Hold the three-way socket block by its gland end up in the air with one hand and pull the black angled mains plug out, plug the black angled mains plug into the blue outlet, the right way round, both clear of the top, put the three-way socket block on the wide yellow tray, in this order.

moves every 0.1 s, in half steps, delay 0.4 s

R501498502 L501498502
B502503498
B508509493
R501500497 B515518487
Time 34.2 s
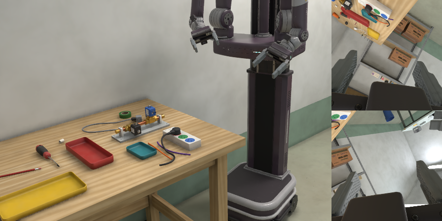C521 R541591686513535407596474503094e550505752 L595610632426552458563533429094e639513672

B523527481
B530535476
B535541472
B538545468
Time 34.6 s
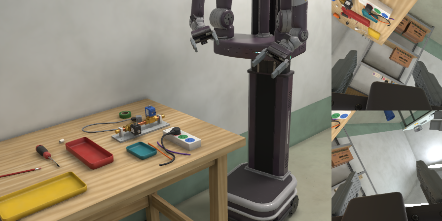C521 R541590685511535407596474502094e550505750 L593609630425552459562532428094e639513669

B541547466
B542548466
B541547467
B538545469
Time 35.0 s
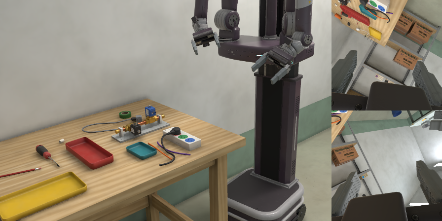C521 R540591669504535407596474494094e553505736 L588610610422552465556533424094e637513649

B534540472
B529534476
B522526481
B515518487
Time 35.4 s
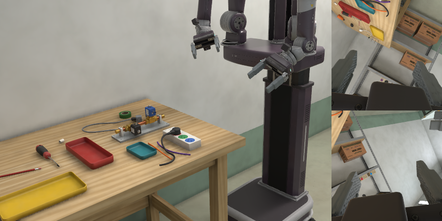C521 R536591650494535407595474484094e556505715 L578610586419552473548533419094e630513620

L501496508 B507509494
hold
hold
hold
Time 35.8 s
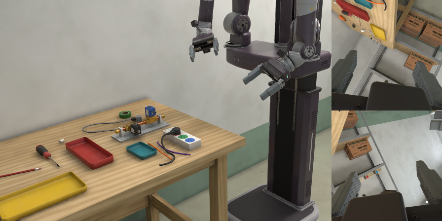C521 R532591637488536407594474478094e557505700 L570610571417552479542533416094e624512600

hold
hold
hold
hold
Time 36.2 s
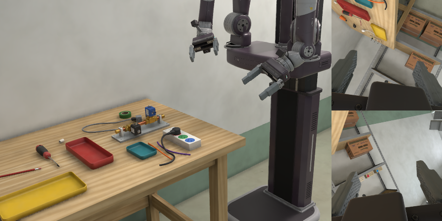C521 R532591637487535407594474477094e557505698 L569610571417552479542533415094e623512597

hold
R501498502494516458496 L501498502537476509496
R501498502489532415500 L500498500576452519500
R500500500486538401500 L500500500589446521500
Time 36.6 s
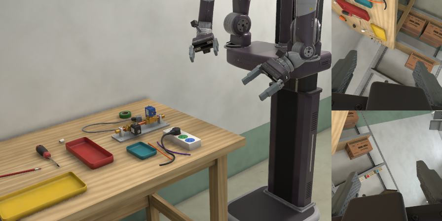C521 R532591637488535407594474477094e557505697 L569610570417552479542533415094e623513597

R500500500488538401500 L500500500587446521500
R500500500488538401500e495498497 L501498502588444523500
R503498501486538401500 L499500503585448520500
R503498501487538403500e500500500 L490508508558470510500
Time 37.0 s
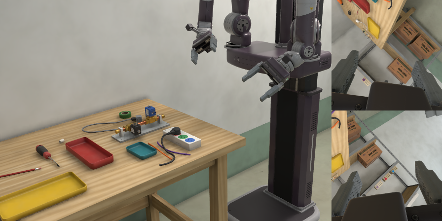C521 R532590637488535407571438467090e555504697 L569610570417552479554563445090e622512595

R501500502486538401500e504502501 L477520514530494501500
R501498502486538401500 L463530521521504493500
R499498503491534408500e503498501 L451540529524508490500
R492498503499522441500 L437546534530510488500
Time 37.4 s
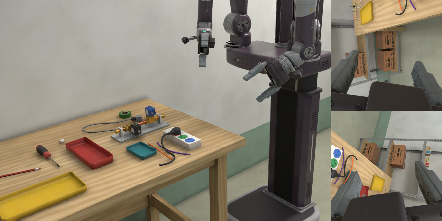C521 R532591637488535407497406465090e553503696 L568610570417553480550585515090e620512590

R486498503508510474500 L430552538531510485500
R478496503517504488500 L429554539530508482500
R470496506524502490500 L427554539529506480500
R467494509527502487500 L425554540528504478500
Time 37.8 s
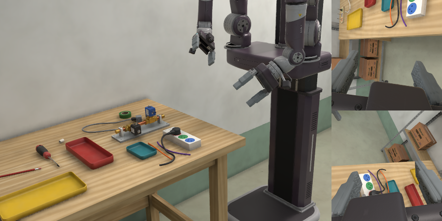C521 R532591637488536408430431482090e553503696 L559618575420559494555578530090e612515588

R465494509529504486500 L427556541526504477500
R463494510531504485500 L430556538525504475500
R465492509531504485500 L434554535525502473500
R463492510531506485500 L441554532521500470500
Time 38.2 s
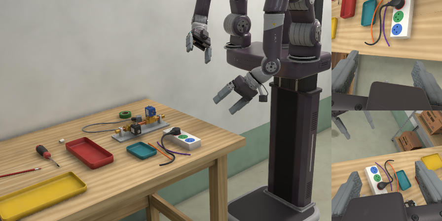C521 R526590638490550414422442475090e558499697 L542631583429569513567560544090e596522587

R465492509531506485500 L449554530520500470500
R467492509529504486500 L460550524516498472500
R469492508527504487500 L470544518513496470500
R473494509523504488500 L480536511510496473500
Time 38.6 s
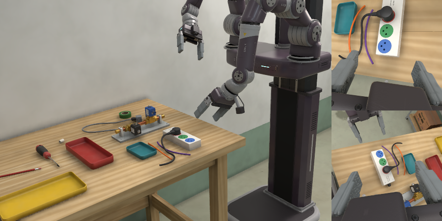C521 R518589639494570429416458467090e561495698 L526643592445578529577536552090e580532588

R480496509520504491500 L492530507508498478500
R487496506515502493500 L499522504506498485500
R491494505509502497500 L501514502503498491500
R497496503506502498500 L502504499501498496500
